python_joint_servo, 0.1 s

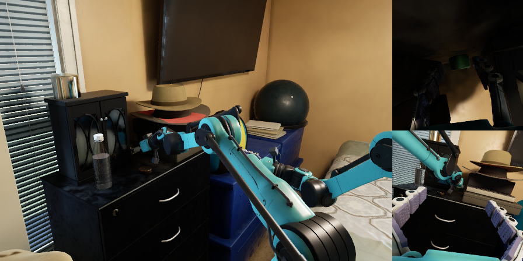R joints -47 66 134 102 53 82, 438 558 104, -17 97 17, 99 17 0, 116. L joints 62 68 112 -37 36 42, 389 1055 32, 7 88 -47, -100 8 0, 64. Torso joints 283. Camera -428 120 498, 78 55 -29, 57 -82 0
right.servo_j([-0.823, 1.149, 2.332, 1.784, 0.930, 1.440])
right.gripper.move(0.116)
left.servo_j([1.088, 1.184, 1.948, -0.638, 0.624, 0.738])
left.gripper.move(0.064)
torso.move(0.283)

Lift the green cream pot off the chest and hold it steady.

right.servo_j([-0.827, 1.214, 2.361, 1.849, 0.934, 1.402])
left.servo_j([1.104, 1.284, 1.851, -0.622, 0.611, 0.717])
